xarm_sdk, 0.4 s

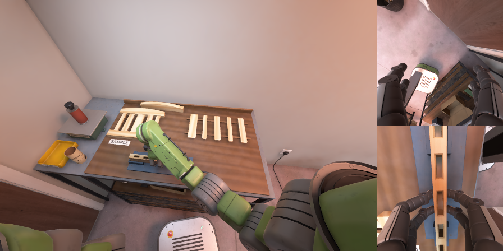R 440 91 66, 1 0 -100, -96 26 -1, 17, tips 19 -16 146, 18 17 146, -18 17 145, -18 -16 145. L 25 646 160, 0 0 -100, 92 39 0, 126, tips 18 74 147, 18 -74 147, -18 -74 147, -18 74 147. Base. Camera 105 -10 748, 62 -10 -78, -15 -99 0
right.set_servo_cartesian([440.0, 90.5, 66.0, -179.5, 0.0, -105.3])
right.set_gripper_position(114)
right.move_thumb(18.5, -16.2, 145.8)
right.move_index(18.4, 16.7, 145.9)
right.move_middle(-18.4, 16.7, 145.3)
right.move_ring(-18.4, -16.1, 145.1)
left.set_servo_cartesian([25.4, 645.6, 160.1, -179.7, 0.1, 112.8])
left.set_gripper_position(850)
left.move_thumb(18.4, 74.0, 146.6)
left.move_index(18.4, -74.1, 146.5)
left.move_middle(-18.4, -74.1, 146.5)
left.move_ring(-18.4, 74.1, 146.5)
base.move(0.0, 0.0, 0.0)

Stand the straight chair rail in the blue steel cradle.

right.set_servo_cartesian([439.3, 89.1, 67.0, -179.5, -0.3, -105.4])
right.set_gripper_position(14)
right.move_thumb(18.4, 14.5, 128.3)
right.move_index(18.4, -26.8, 117.2)
right.move_middle(-18.4, -25.5, 118.3)
right.move_ring(-18.4, 25.5, 118.3)
left.set_servo_cartesian([25.8, 645.8, 160.2, -179.7, 0.1, 112.8])
